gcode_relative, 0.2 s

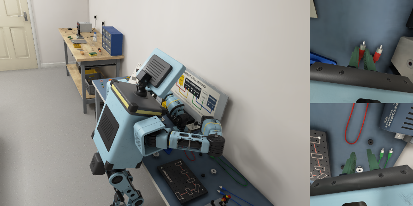R 470 -219 125, 1 0 -100, 92 40 0, 30. L 438 -9 12, 1 2 -100, 99 -14 1, 13. Base. Camera -494 -1056 1156, 46 72 -52, 87 -47 12

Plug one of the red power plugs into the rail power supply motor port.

T1 G91 G1 X0.8 Y15.3 Z29.1 A0.2 B0.2 C-0.7 S29.7
T2 G91 G1 X-1.7 Y4.1 Z29.0 A0.0 B0.0 C0.0 S0.0
